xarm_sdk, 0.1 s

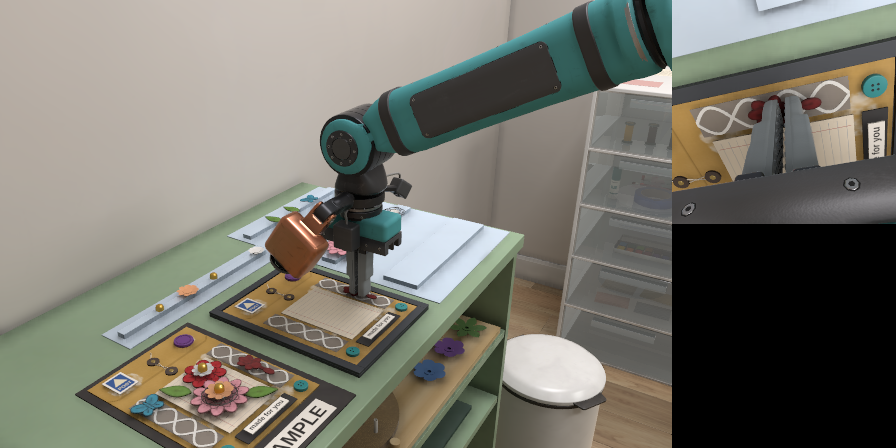R 587 -92 15, 0 1 -100, -98 19 0, 4. Camera 290 671 494, 36 -83 -42, -92 -39 -2
arm.set_servo_cartesian([586.9, -91.6, 15.1, 179.8, 0.3, -101.0])
arm.set_gripper_position(34)

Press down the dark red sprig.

arm.set_servo_cartesian([587.3, -92.2, 25.3, 179.8, 0.3, -101.0])
arm.set_gripper_position(56)
